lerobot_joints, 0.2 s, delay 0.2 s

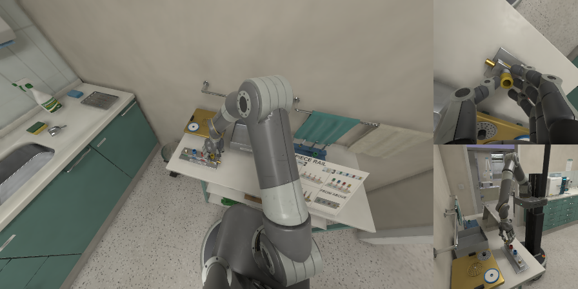R joints -34 44 7 106 -8 35 -93, 454 362 91, -5 8 -100, -54 84 10, 23, tips 0 -22 175, 30 18 177, 0 24 178, -30 16 177. Torso joints 845. Base. Camera 8 180 903, 54 19 -82, 33 -95 0
{"j1.pos": -33.8, "j2.pos": 43.8, "j3.pos": 7.3, "j4.pos": 105.7, "j5.pos": -7.9, "j6.pos": 34.6, "j7.pos": -93.4, "grip.pos": 15, "thumb_x.pos": 0.0, "thumb_y.pos": -22.1, "thumb_z.pos": 175.2, "index_x.pos": 30.3, "index_y.pos": 18.0, "index_z.pos": 176.8, "middle_x.pos": 0.0, "middle_y.pos": 23.8, "middle_z.pos": 178.2, "ring_x.pos": -30.3, "ring_y.pos": 16.4, "ring_z.pos": 177.0, "t1.pos": 845.2, "forward.pos": 0.0, "left.pos": 0.0, "turn_left.pos": 0.0}

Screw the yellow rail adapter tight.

{"j1.pos": -47.3, "j2.pos": 41.9, "j3.pos": -6.8, "j4.pos": 110.0, "j5.pos": 9.9, "j6.pos": 28.0, "j7.pos": -48.4, "grip.pos": 5, "thumb_x.pos": 0.0, "thumb_y.pos": -15.4, "thumb_z.pos": 172.9, "index_x.pos": 30.3, "index_y.pos": 16.8, "index_z.pos": 176.8, "middle_x.pos": 0.0, "middle_y.pos": 16.8, "middle_z.pos": 176.2, "ring_x.pos": -30.3, "ring_y.pos": 16.1, "ring_z.pos": 177.0, "t1.pos": 845.3, "forward.pos": 0.0, "left.pos": 0.0, "turn_left.pos": 0.0}
